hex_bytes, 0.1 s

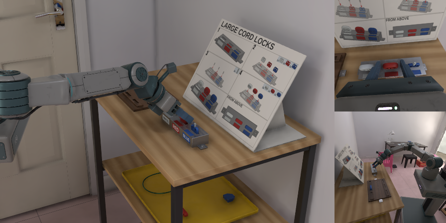R 46 652 1293, 65 69 32, 45 0 -89, 55. Camera 1559, 0 44 90, 100 1 0

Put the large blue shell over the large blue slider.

8337E779B8008008007F7
